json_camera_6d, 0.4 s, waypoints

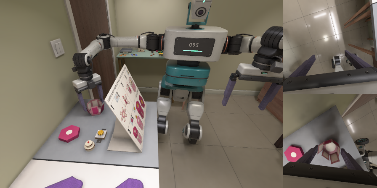R -272 58 755, 1 83 55, 69 -41 60, 96. L 421 43 551, 1 84 55, -98 -11 18, 128. Base. Camera 512, -1 -84 -55
{"right": {"position": [-0.272, 0.058, 0.755], "rotation": [-0.728, -0.372, 0.576, 0.686, -0.406, 0.604], "gripper": 0.096}, "left": {"position": [0.421, 0.043, 0.551], "rotation": [-0.215, 0.538, -0.815, -0.977, -0.111, 0.185], "gripper": 0.128}, "base": [0.000, 0.000, 0.000]}

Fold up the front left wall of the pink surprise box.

{"right": {"position": [-0.268, 0.057, 0.758], "rotation": [-0.728, -0.370, 0.577, 0.685, -0.406, 0.605], "gripper": 0.090}, "left": {"position": [0.420, 0.042, 0.550], "rotation": [-0.215, 0.537, -0.815, -0.977, -0.111, 0.185], "gripper": 0.128}, "base": [0.000, 0.000, 0.000]}
